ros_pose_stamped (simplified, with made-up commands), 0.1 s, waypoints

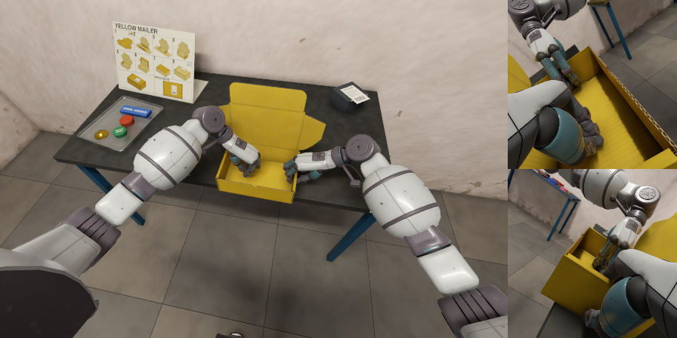R 606 -45 809, 2 26 -96, 2 96 26, 4, tips 22 50 151, 30 74 153, 6 75 152. L 609 142 802, 1 -1 -100, 1 100 -1, 0, tips 18 -57 151, 31 -59 153, 5 -63 153. Base. Head 11 54. Camera 124 13 1518, 57 12 -81, 20 -98 0
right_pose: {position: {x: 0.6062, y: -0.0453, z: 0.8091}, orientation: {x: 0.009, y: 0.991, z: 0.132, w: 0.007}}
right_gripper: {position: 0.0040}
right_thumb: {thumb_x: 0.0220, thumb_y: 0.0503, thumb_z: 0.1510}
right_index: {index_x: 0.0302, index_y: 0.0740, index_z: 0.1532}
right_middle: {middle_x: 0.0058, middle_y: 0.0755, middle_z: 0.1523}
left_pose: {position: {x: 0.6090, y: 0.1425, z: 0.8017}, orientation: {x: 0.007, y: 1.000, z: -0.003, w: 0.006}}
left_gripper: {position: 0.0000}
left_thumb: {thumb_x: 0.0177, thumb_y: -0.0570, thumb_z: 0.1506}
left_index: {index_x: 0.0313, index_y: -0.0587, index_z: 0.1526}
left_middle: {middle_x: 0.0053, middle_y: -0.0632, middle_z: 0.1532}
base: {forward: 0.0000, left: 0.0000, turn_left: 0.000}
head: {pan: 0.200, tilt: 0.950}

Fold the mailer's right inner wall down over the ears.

right_pose: {position: {x: 0.6081, y: -0.0427, z: 0.8126}, orientation: {x: 0.009, y: 0.988, z: 0.155, w: 0.006}}
right_gripper: {position: 0.0000}
right_thumb: {thumb_x: 0.0256, thumb_y: 0.0772, thumb_z: 0.1380}
right_index: {index_x: 0.0292, index_y: 0.0580, index_z: 0.1470}
right_middle: {middle_x: 0.0068, middle_y: 0.0693, middle_z: 0.1492}
left_pose: {position: {x: 0.6067, y: 0.1425, z: 0.7877}, orientation: {x: 0.012, y: 1.000, z: -0.003, w: -0.001}}
left_thumb: {thumb_x: 0.0252, thumb_y: -0.0844, thumb_z: 0.1371}
left_index: {index_x: 0.0282, index_y: -0.0423, index_z: 0.1440}
left_middle: {middle_x: 0.0070, middle_y: -0.0539, middle_z: 0.1489}
base: {forward: -0.0003, left: 0.0002, turn_left: 0.000}
